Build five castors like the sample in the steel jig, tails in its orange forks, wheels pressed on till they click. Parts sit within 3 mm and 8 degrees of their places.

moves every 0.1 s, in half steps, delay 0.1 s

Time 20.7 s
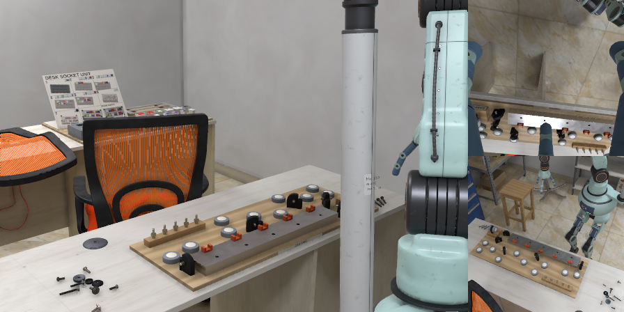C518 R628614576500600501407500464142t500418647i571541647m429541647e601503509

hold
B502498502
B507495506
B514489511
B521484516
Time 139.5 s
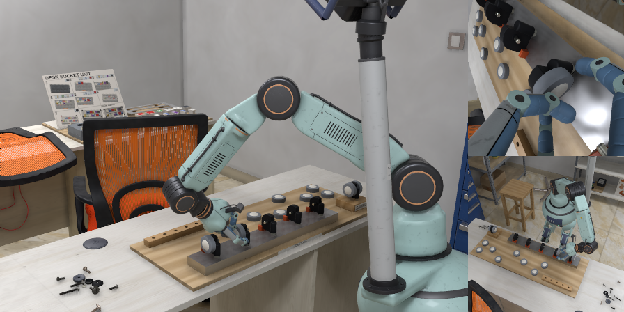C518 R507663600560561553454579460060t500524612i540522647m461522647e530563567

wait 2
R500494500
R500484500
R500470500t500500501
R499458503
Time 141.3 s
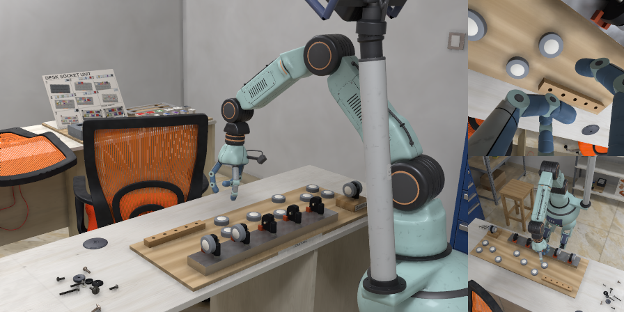C518 R501649638488599489426484435060t500524613i539522647m461522647e563541597

R496572550473500534500
R497580543477500527500
R495576535480500524500t500500501
R495566528483500521500t500500502
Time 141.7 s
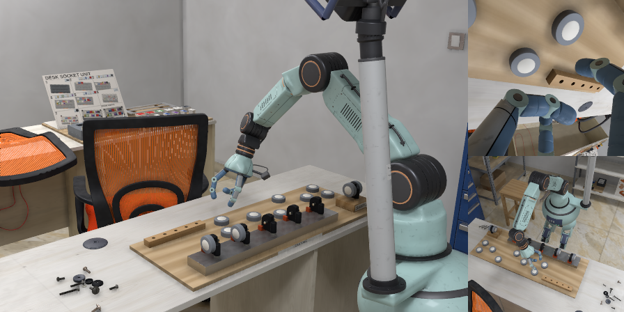C518 R499663650465588469434453441060t500524612i539522647m461522647e563556614

R497548519487500516500
R498530512491500510500
R500514504
Rt500500498
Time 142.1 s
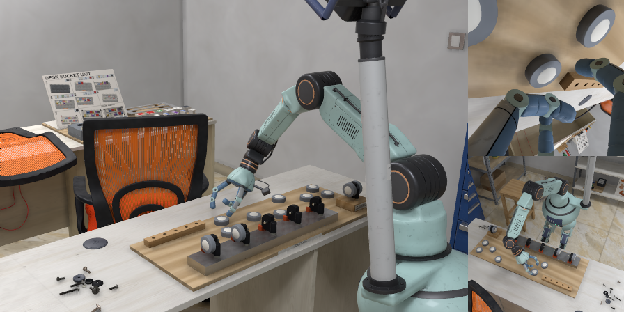C518 R498673655455580461441440446060t500524614i539522647m461522647e563569623

Rt500500497
hold
hold
R500508500
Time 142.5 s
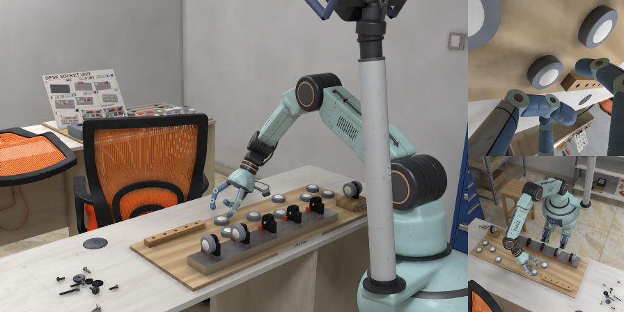C518 R498674655454580461441440447060t500524611i539522647m461522647e563569623

R499516498t500500501
R499526498t500500502
R500530500
R500524500t500500502
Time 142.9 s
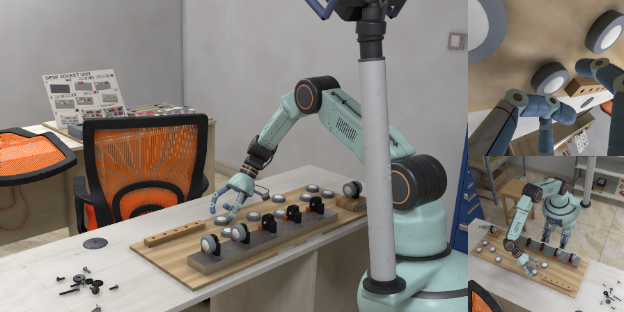C518 R498678655454580460441440447060t500524613i539522647m461522647e562571624

R500516500
R500508500
Rt500500498
hold
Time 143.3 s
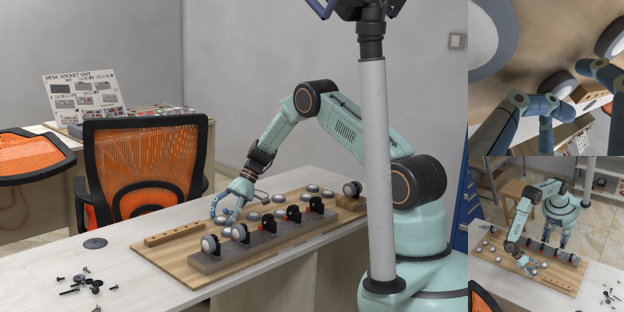C518 R498681655454580460441440447060t500524613i539522647m461522647e561574625

hold
Ri492496500m509495500
Ri487493501m513493501
Rt500500501i487493501m513493501
Ri487492500m513493500
Rt500500502i485492498m515492498
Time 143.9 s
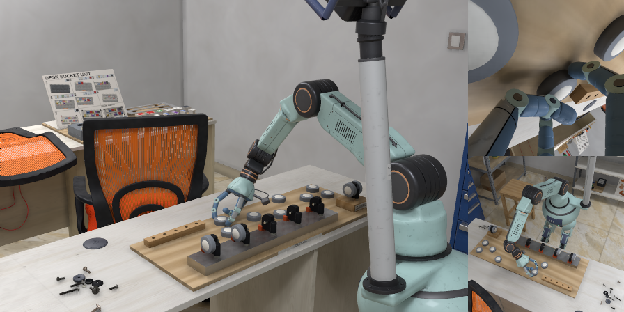C518 R498681655454580460441440447048t500524612i532518648m469517648e561574625

Ri484492497m516492497
hold
Ri484494496m516494496
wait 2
R500500500
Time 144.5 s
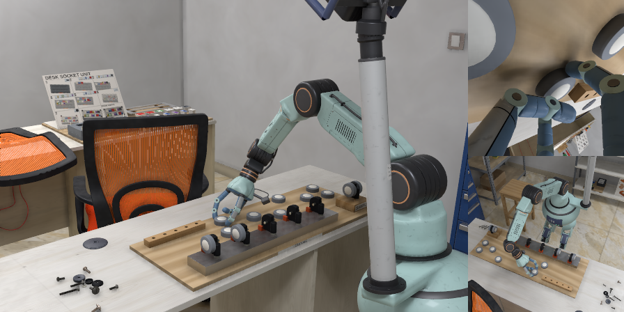C518 R498680655454580460441439447046t500524614i531516649m470515650e562574625

R502492499
R504474494506500493500
R507458486512500488500
R514440472519500479500
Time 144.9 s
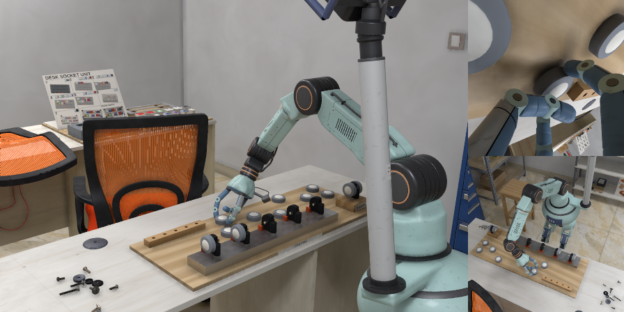C518 R499678654456581462440442446044t500524614i531513649m470512649e562571623

R522430460526500469500
R528432449534500459500
R531440441539500450500
R531456436544500446500
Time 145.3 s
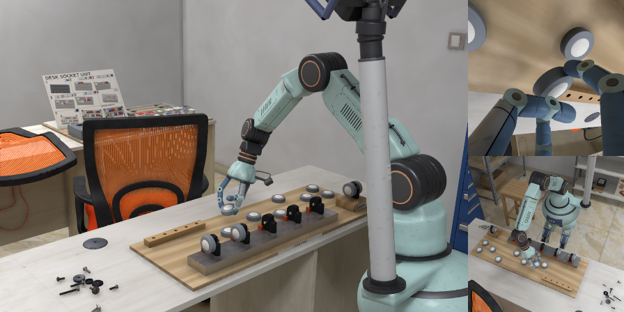C518 R504665647475594479429467437044t500524614i531513649m470512649e563551608

R532472434546498445500
R534488433548498444500
R536498432550500443500
R534504433550500443500
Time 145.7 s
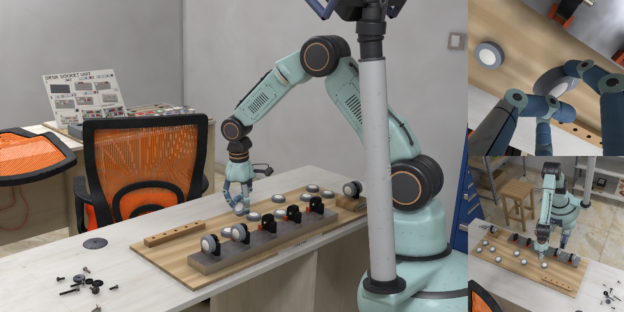C518 R513658633514598512427518435044t500524614i531513649m470512649e559540591

R535508435550500443500
R532510443544500450500
R527510451539500459500
R519508468527500471500
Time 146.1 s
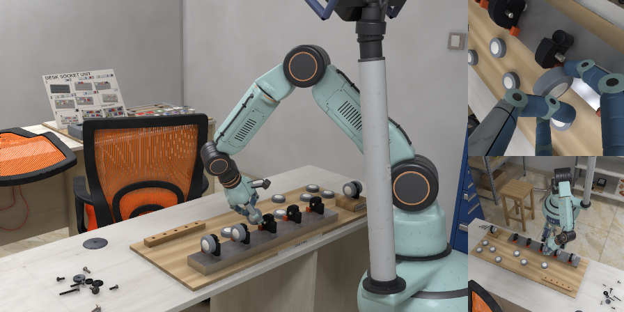C518 R521659620549576543443565450044t500524614i531513649m470512649e546546580

R513504479515500480500
R507502491507500491500
R503502497503500497500
hold
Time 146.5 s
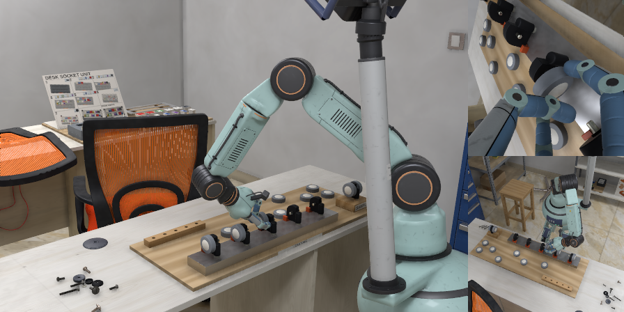C518 R524660615559561553454579460044t500524614i531513649m470512649e539553576

R500500500
hold
R501508502
R502516504498498501500
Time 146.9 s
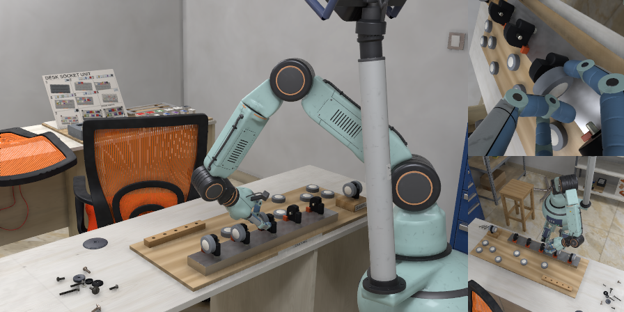C518 R525660615559560553454580460044t500524614i531513649m470512649e539553576

R502514504496496502500
R503510503
R504504505
R505502507501500502500
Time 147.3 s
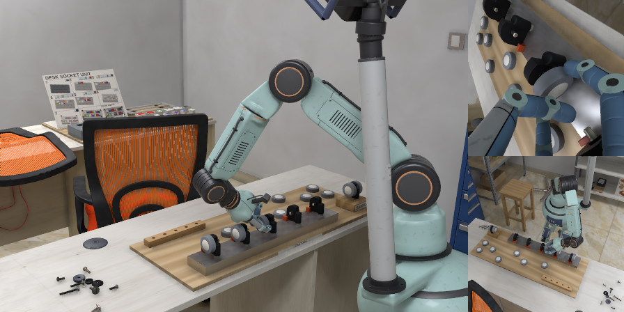C518 R525663616558562553455579458044t500524614i531513649m470512649e538554577

R507500506
R509500505
hold
R501500502
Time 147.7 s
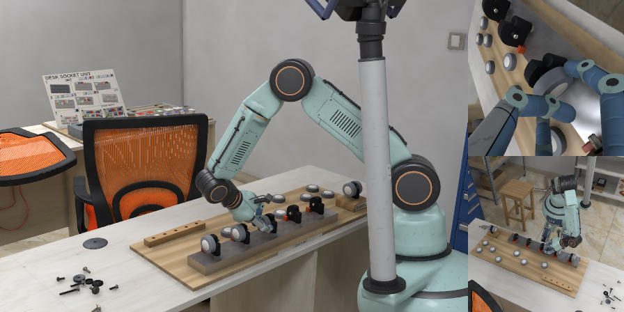C518 R527663617558562554454579459044t500524614i531513649m471512649e539553577

hold
hold
R497500499
R494500496
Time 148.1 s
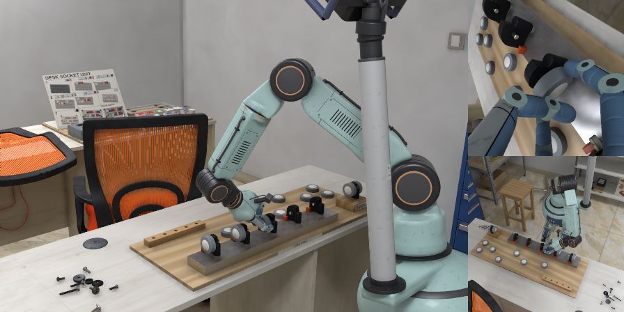C518 R527663617558562554454579459044t500524614i531513649m471512649e539553577

R490494491
R489488490
R492486491
R496488495
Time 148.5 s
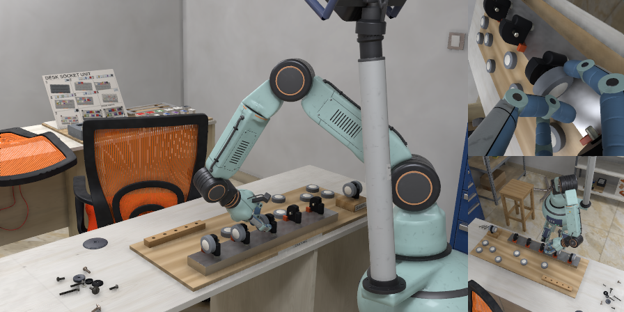C518 R525661616558562554454579459044t500524614i531513649m471512649e539553576

R497494499
hold
hold
hold
R503506503
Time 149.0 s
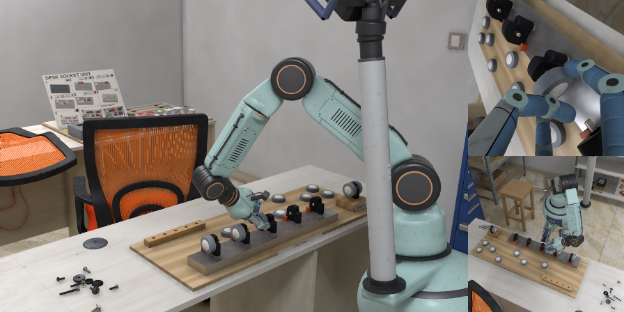C518 R524660615558562553454579459044t500524614i531513649m471512649e539552576

R506514504498498501500
R506514504
R504510505
R505504507
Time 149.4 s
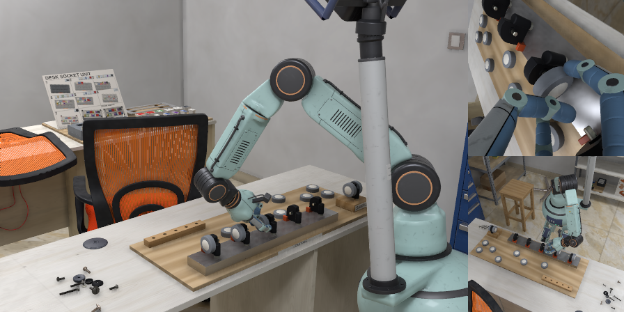C518 R525662616557562554454578458044t500524614i531513649m471512649e539553576

R507502506
R507500506
R507500506
R504500505
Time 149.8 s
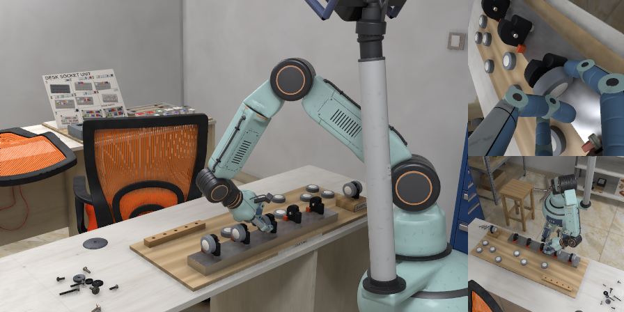C518 R526663617557562553454578458044t500524614i531513649m471512649e539553577

hold
hold
hold
hold
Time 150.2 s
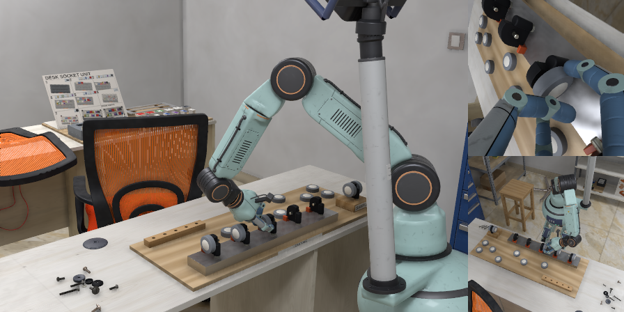C518 R527663618557562554454578458044t500524614i531513649m471512649e540553578

R503500503
R508500508
R510500509
R509500507
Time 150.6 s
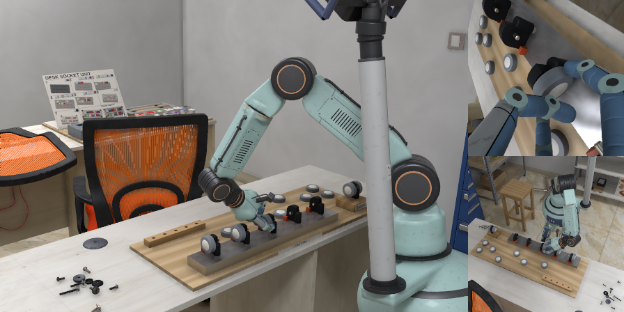C518 R528663619557562554454578458044t500524614i531513649m471512649e540552578

R508500508
R508502508
R503502503
R497502497500502500500
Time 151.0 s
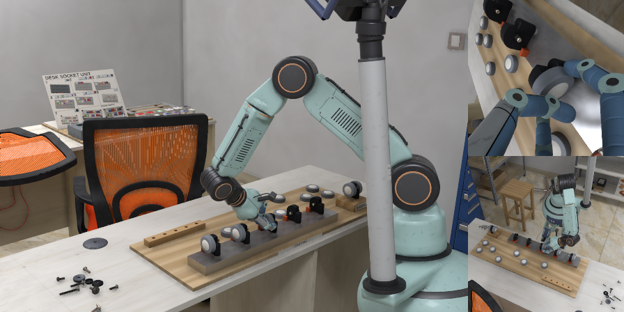C518 R529663619557563553454578457043t500524614i531513649m471511649e541552579

R493502494
R492502492500502500500
R497500497
R501500502
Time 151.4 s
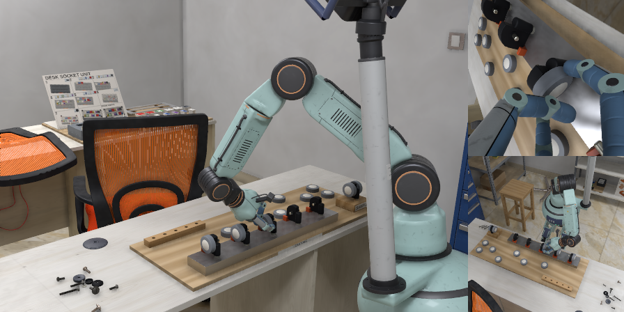C518 R528663618557563553453578458044t500524614i531513649m471511649e540552578

hold
hold
hold
Ri508505500m491505500
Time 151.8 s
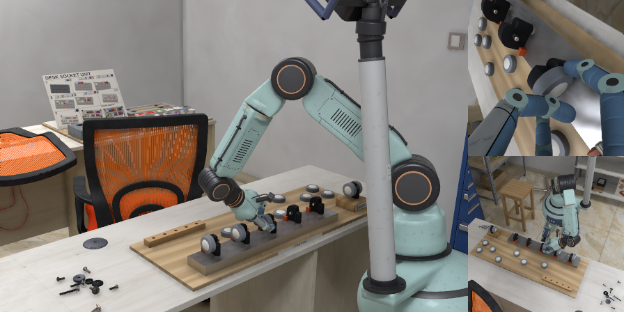C518 R528663618557563552453578458043t500524614i531513649m471511649e540552578

Ri516509500m485509500
Ri516509500m484509500
Ri511508499m488509499
Ri499503498m499504498
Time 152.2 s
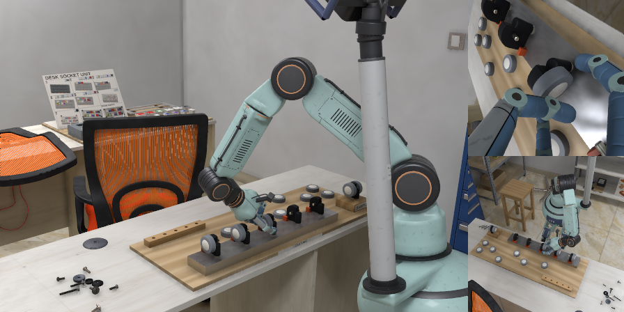C518 R528663618557563553453578458064t500524614i545521649m458519649e540552578

Ri494501498m504502498
hold
Rt500500499i496500499m503500499
Rt500500496
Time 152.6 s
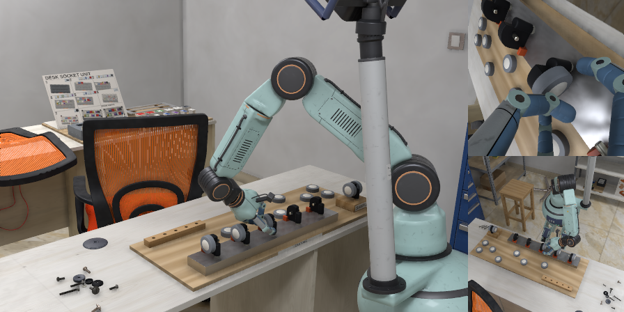C518 R528663618557563553453578458061t500524614i540523647m460522647e540552578

hold
Rt500499497
hold
R500498500
R500494500
R500488500
R501476502
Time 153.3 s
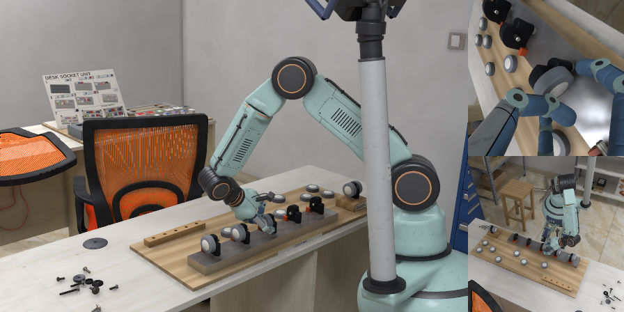C518 R528662618557563553453578458060t500523610i539523647m461522647e540552578

R502466505496500502500t500500501
R506462519485498506500
R513460534473496512500
R521466554460494518500t500500502
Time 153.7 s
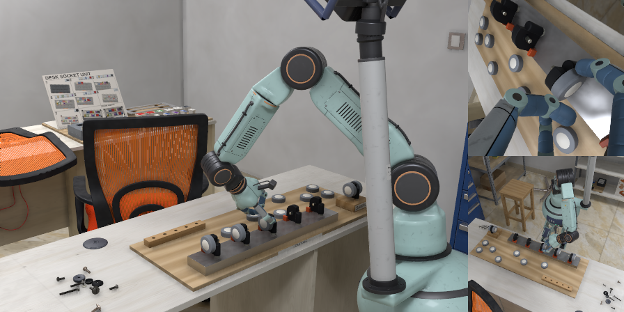C518 R529655621555569548451573451060t500524611i539523647m461522647e546546579

R527474571448492525500
R530480583441488530500t500500502
R531486587438486533500t500500502
R530492589440484537500t500500502
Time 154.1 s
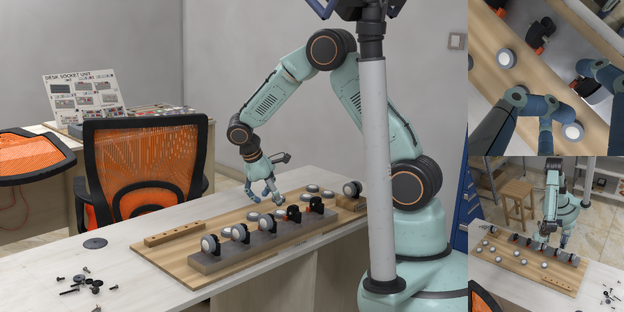C518 R534650636536591519445537425060t500524613i539523647m461522647e563536587

R530498589441484539500
R530508583445484539500t500500498
R527520578451484539500t500500497
R525538568459486535500t500500497
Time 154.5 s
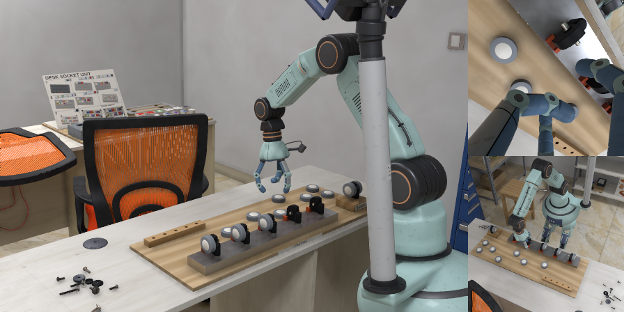C518 R540651654509598480451486414060t500524613i539523647m461522647e572540603

R520552555466490532500
R516564547471492528500
R516570541474492525500
R515568535479494522500t500500501
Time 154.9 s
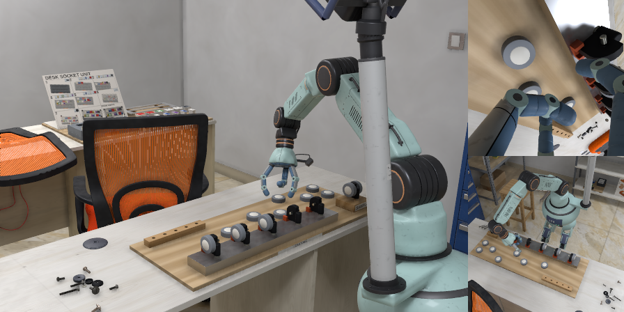C518 R544662666490589455465454418060t500524611i539523647m461522647e576558623

R513558529482496519500
R509538520488496512500t500500502
R506526513492498508500t500500502
R502512505t500500502
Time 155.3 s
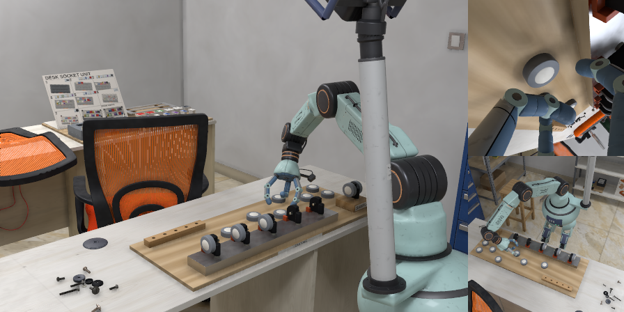C518 R546673671482581444474441423060t500524613i539523647m461522647e579577635

hold
Rt500500498
hold
hold
R498508501
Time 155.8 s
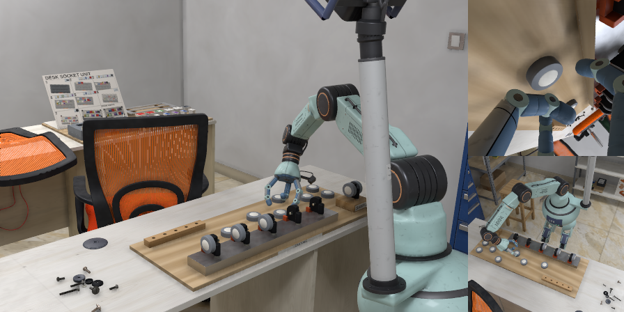C518 R546674671481580443475440424060t500524612i539523647m461522647e579579636

R498516501
R498524501
R500530500t500500501
R500526500501500502500t500500502
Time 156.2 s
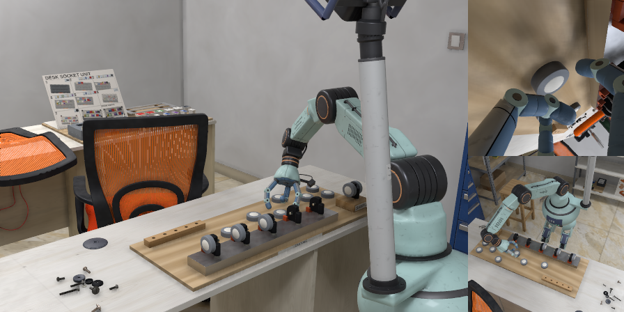C518 R546678672481580443475440424060t500524612i539523647m461522647e579581637

R499516498t500500502
R499508498t500500502
R500502500
Rt500500498
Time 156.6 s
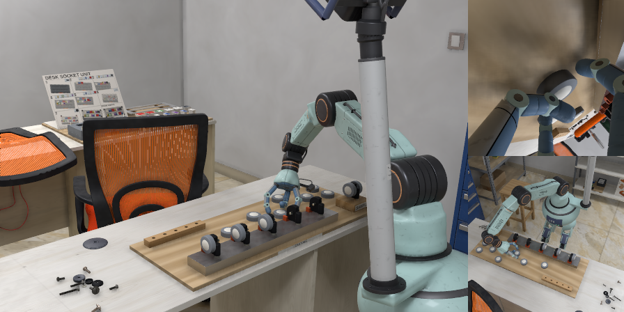C518 R545681671480580444475440424060t500524614i539523647m461522647e579584637

Rt500500497
Ri492495500m508496500
Ri487492501m513493501
Ri487492501m513493501
Ri487492500m513492500
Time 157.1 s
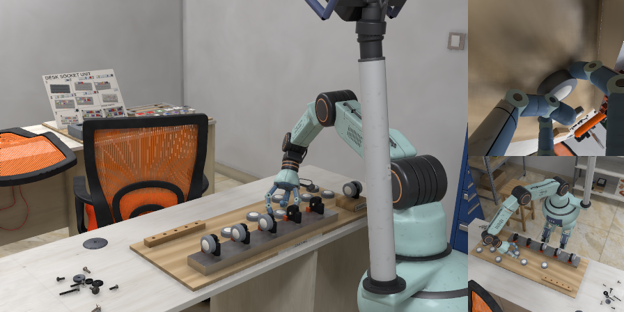C518 R546681672480580444475440424048t500524612i531518648m468518647e579584637

Rt500500501i485492498m515492498
Ri484492497m516493497
Rt500500502m516494497
Ri484493496m515495497
Rt500500502
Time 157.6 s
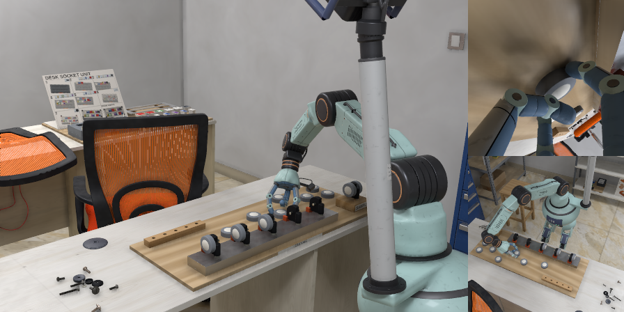C518 R546680671480580443475440424045t500524613i530516650m471515649e579583637

Rm515496496
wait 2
R500500500
R499490498
R499470494504502494500
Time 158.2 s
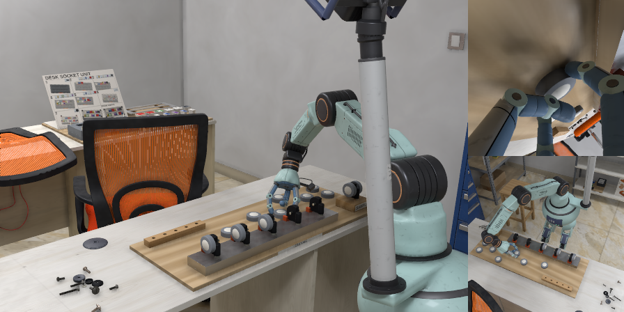C518 R546680671480580443475440424044t500524615i530515650m471514649e579583637

R499450487510502489500
R498428479519504483500
R497414469526506475500
R498408460532508469500
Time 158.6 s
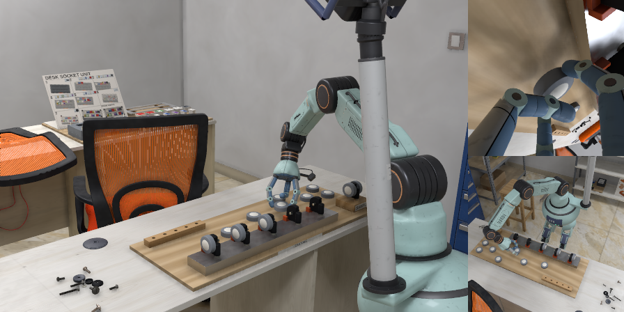C518 R545670669485586450469448420043t500524615i530512649m471514649e578569631

R496410456537510464500
R496428451542512462500
R495446443548514460500
R495470439554516459500
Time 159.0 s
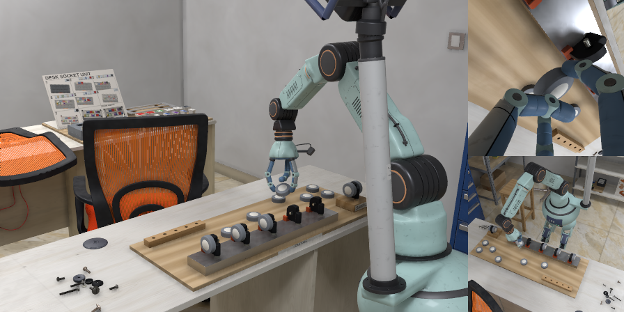C518 R546652660506597477453482413042t500524615i530512649m471514649e575544610

R494488437558516457500
R494498435560514458500
R493502433564514461500
R494506437562512467500
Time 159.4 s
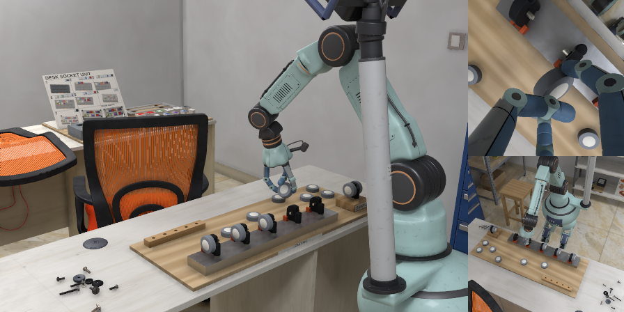C518 R546648647535592517445535424042t500524615i530512649m471514649e571534592

R495512443561512469500
R496524456549508477500
R497534469535506485500
R499542483522504490500
